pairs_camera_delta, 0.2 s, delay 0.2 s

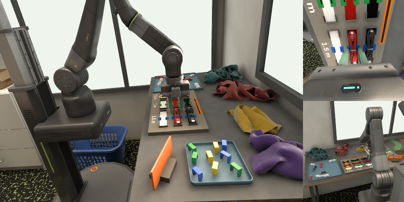R 105 38 810, 11 91 41, 99 -9 -8, 30. Base. Camera 433, -11 -90 -41

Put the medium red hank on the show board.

position x=+15 y=-54 z=+56 rotation rx=-1.5 ry=-12.2 rz=-5.7 | base forward=+0 left=+0 turn_left=+0.0
